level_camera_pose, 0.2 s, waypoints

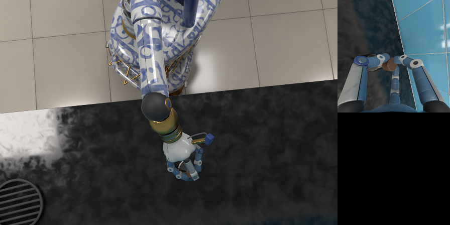R 64 1055 -51, 40 61 -69, -60 -39 -70, 17, tips 0 -19 144, 5 4 144, -18 16 145. Camera 1293, -1 99 12, 100 1 0
R516764237540561431440461430017t500500500i500500500m500500500

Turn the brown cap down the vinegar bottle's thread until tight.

R516767236527562427429462441022t500527484i467480468m533475472
